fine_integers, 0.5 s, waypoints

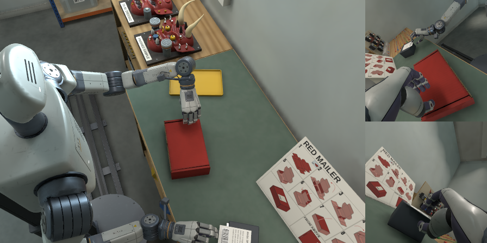R 435 -332 76, 75 -47 -47, 39 -25 88, 25, tips 15 27 124, 24 67 125, 6 67 125, -10 40 66, -22 39 60. L 520 130 141, -6 -1 -100, 17 99 -2, 27, tips 15 -26 124, 21 -68 125, 4 -68 125, -12 -69 122, -27 -71 109. Camera 254 -497 1181, 20 50 -84, 93 -37 0
43512,-33181,7561,18576,10189,6168,2523,1513,2668,12428,2388,6698,12542,624,6685,12499,-983,4017,6629,-2165,3864,5980,52022,13038,14092,-2567,-30750,268,2735,1522,-2598,12432,2114,-6846,12518,396,-6819,12535,-1216,-6929,12182,-2723,-7123,10907

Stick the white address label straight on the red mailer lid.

46422,-34526,7456,18571,10199,6175,2420,1517,2701,12392,2366,6652,12521,624,6585,12499,-982,4019,6655,-2065,3864,5980,52027,13047,14073,-2566,-30747,269,2771,1534,-2564,12438,2109,-6803,12580,399,-6791,12519,-1218,-6922,12185,-2715,-7107,10906
